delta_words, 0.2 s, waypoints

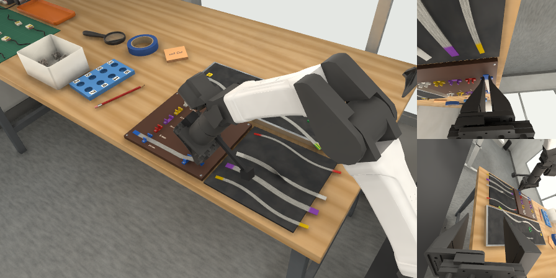R 442 559 631, -74 52 -42, -66 -50 56, 75. L -65 659 583, -46 83 33, -60 -1 -80, 8. Camera 1498, -5 71 70, 100 7 0

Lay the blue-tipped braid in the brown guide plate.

R right 0 L right 2 down 8 near 2 tipnear 2 tipright 3 close 1
